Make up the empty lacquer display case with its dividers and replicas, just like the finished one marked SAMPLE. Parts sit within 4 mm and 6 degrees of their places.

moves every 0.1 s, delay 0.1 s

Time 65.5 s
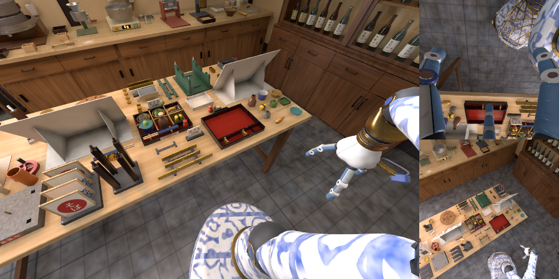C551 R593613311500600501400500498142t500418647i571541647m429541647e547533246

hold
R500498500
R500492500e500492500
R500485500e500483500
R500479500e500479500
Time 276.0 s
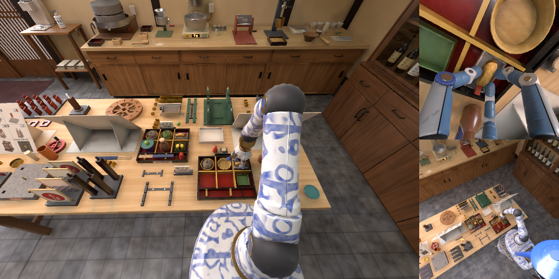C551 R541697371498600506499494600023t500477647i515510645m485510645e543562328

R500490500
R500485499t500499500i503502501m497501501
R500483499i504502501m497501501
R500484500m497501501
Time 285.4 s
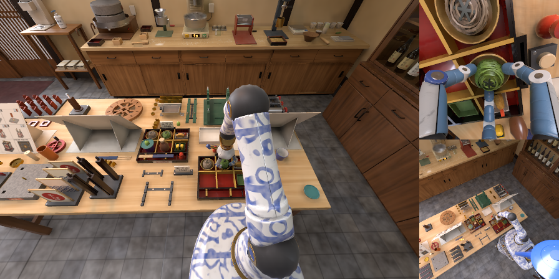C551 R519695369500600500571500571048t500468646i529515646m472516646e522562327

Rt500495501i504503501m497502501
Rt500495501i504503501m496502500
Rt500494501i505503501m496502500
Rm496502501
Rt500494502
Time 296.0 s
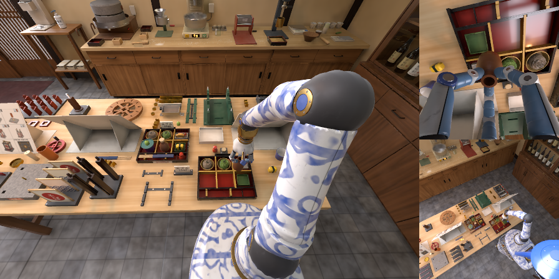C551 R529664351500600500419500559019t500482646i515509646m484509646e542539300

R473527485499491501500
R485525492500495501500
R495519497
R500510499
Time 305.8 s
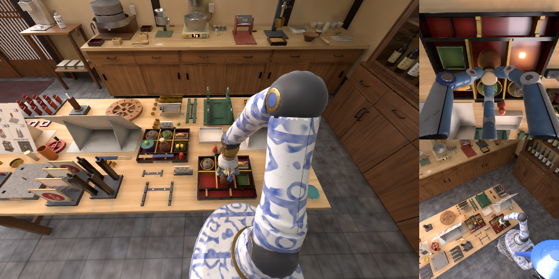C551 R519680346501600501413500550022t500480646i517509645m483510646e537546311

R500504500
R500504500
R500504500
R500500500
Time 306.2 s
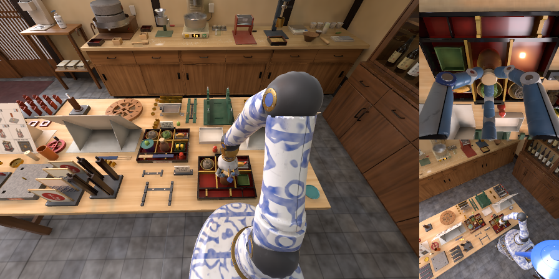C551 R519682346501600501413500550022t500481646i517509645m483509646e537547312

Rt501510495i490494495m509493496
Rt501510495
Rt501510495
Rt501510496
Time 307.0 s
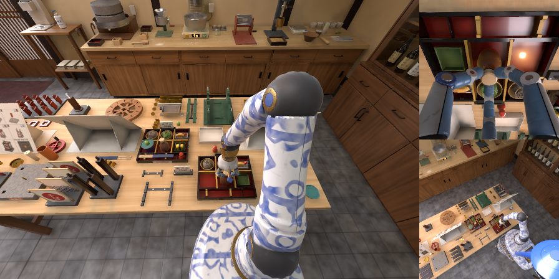C551 R519681346501600501413500550023t500481646i517509645m483510646e537546312

Rt500499500i501501500m499501500
Rt500499500i501501500m499501500
Rt500498500i502501499m498501499
Rt500497500i502501500m498501500
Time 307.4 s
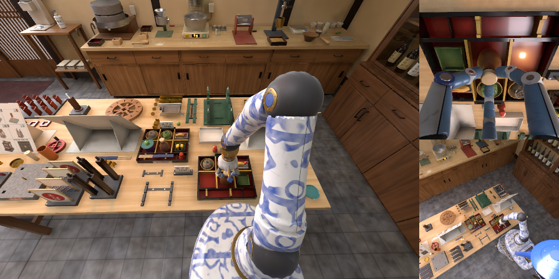C551 R519681346501600501413500550027t500478646i519510645m481511647e537546312

R500495500i502501500m498501500
R500488500i502501501m497501500
R500484499t500498501i502502501
R500484499m498501500
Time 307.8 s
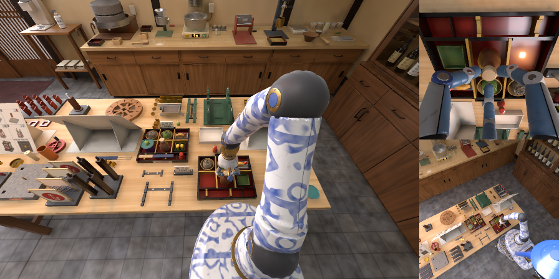C551 R519677346501600501413500550032t500476646i521511646m478512647e538544308

R500488500
Ri501501500
R500499501
hold
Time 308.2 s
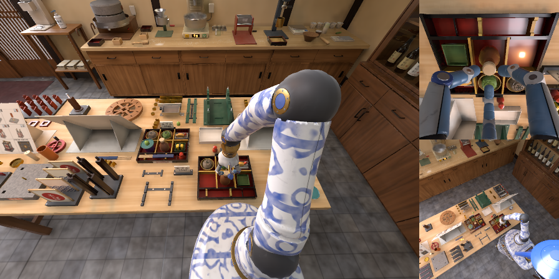C551 R519674346501600501413500550035t500475647i522513646m477513647e539542306

hold
R502500500500501500500t500499500
R508500502500503500500t500494500i505503500m495503500
R517499504500507500500t500489500i510506500m491506500
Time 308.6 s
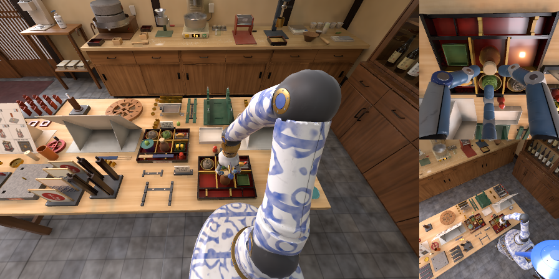C551 R521674347501600501414500551038t500473647i523514646m476513647e539542306

R530499507500512500500
R542500511500517500500
R551500513500521500500t500498500i502501500
R556500514500522500500m499500500
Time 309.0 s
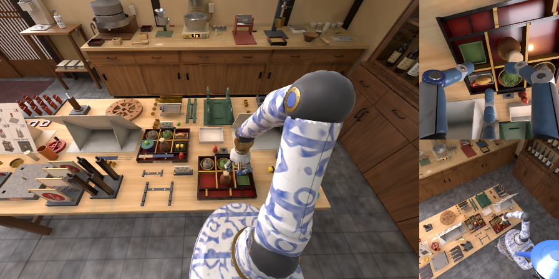C551 R538674351500600501430500571057t500463647i532519646m469519647e546543306

R558500515500523500500
R558501515500524500500
R556503514500523500500
R555507513500522499500
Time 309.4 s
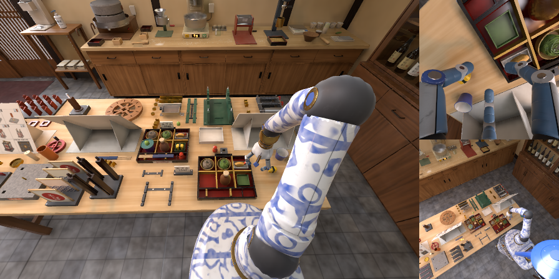C551 R564675358499600500459500591057t500463647i532519646m468518647e557547308

R551513513500520499500
R545519512500518499500
R534528509501514499500
R522534506501509499500
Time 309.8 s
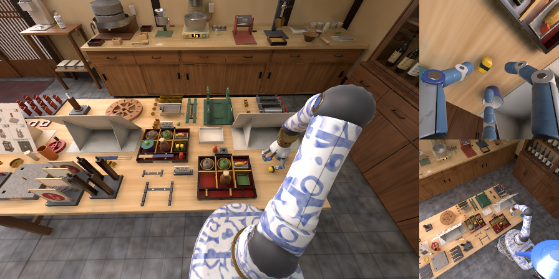C551 R583683363500600499486501599057t500463647i532519646m468518647e567556315

R510530503501504499500
R502521501
R499511500
R499503500
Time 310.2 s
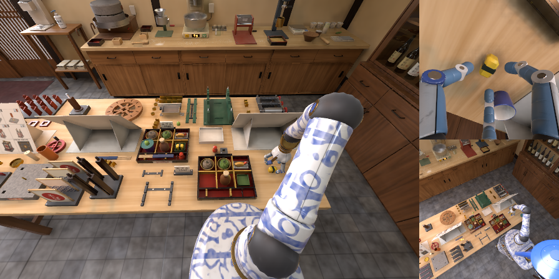C551 R586693364500600500489500599057t500463647i532519646m468518647e570563320

R499500500500500500500
hold
hold
R499506502
R498513505
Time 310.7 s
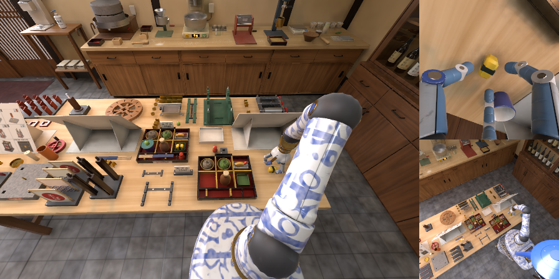C551 R586694364500600500489500599057t500463647i532519646m468518647e570564321

R499515504
R500514501
R500508500
hold
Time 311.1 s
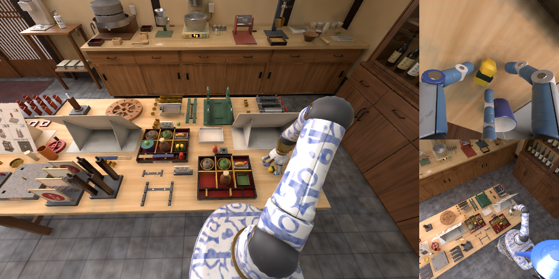C551 R586700365500600500489500599057t500463647i532519646m468518647e571568324

hold
Rt500503500i498499500m503499500
Rt500506500i496498500m505497500
Ri496498500
R500500500t500506500i496498500m505497500
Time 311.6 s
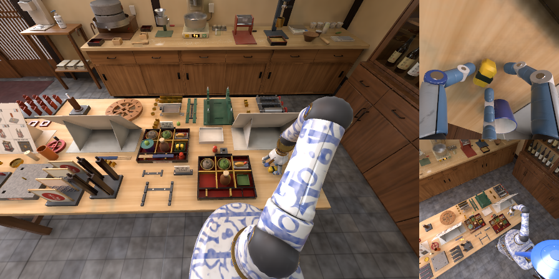C551 R586700365500600500489500599049t500468647i529517646m472516647e571568324

Rt500506500i496498500m505497500
Rt500506500i497498500m505497500
Rt500506500i497498500m505497500
Rt500501500i497498501m501500500
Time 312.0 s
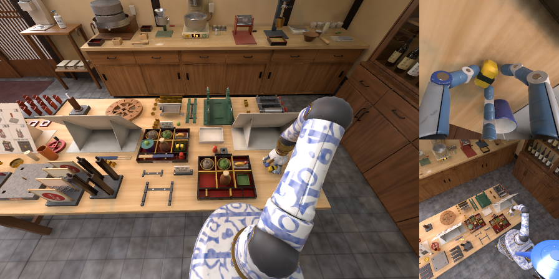C551 R586700365500600500489500599038t500475647i525515646m477514647e571568324

Ri497498500
Rt500505498i497498499m505496498
Rt500512496i491494496m513492495
Rt500517493i484490492m519488491
Rt500517493i483489491m517488491
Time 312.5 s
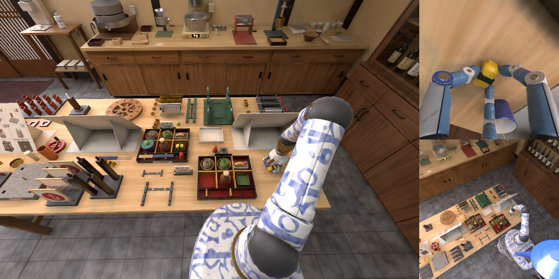C551 R586700365500600500489500599031t500476647i521514646m482512646e571568324

Rt500518492i486488492m511488493
Ri494490496m507487494
Ri498490498m506486495
Ri498489498m505485495
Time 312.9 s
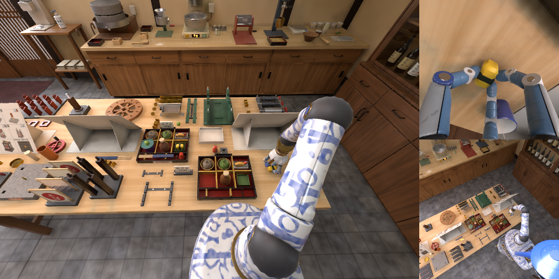C551 R586700365500600500489500599024t500476647i513512643m487513644e571568324

R500498500
R500490500i498489497m504484495
R500480500
R499465499
